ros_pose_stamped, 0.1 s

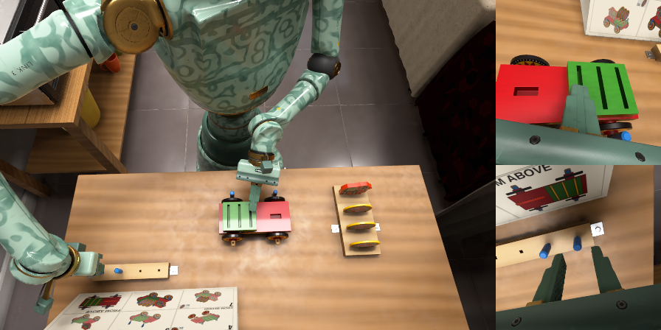R 281 -595 90, -1 0 -100, -55 -84 0, 34. L 373 -169 90, 57 -56 -60, -70 -72 0, 0. Base. Camera 558 -326 885, -34 25 -91, 56 83 1
right_pose: {position: {x: 0.2812, y: -0.5952, z: 0.0904}, orientation: {x: 0.958, y: -0.285, z: -0.004, w: 0.001}}
right_gripper: {position: 0.0336}
left_pose: {position: {x: 0.3726, y: -0.1692, z: 0.0901}, orientation: {x: 0.829, y: -0.337, z: 0.413, w: 0.169}}
left_gripper: {position: 0.0000}
base: {forward: 0.0000, left: 0.0000, turn_left: 0.000}

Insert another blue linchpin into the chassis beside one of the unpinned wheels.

right_pose: {position: {x: 0.2824, y: -0.5952, z: 0.0869}, orientation: {x: 0.958, y: -0.286, z: -0.005, w: 0.001}}
left_pose: {position: {x: 0.3730, y: -0.1673, z: 0.0799}, orientation: {x: 0.834, y: -0.339, z: 0.403, w: 0.163}}
base: {forward: 0.0001, left: 0.0000, turn_left: 0.000}
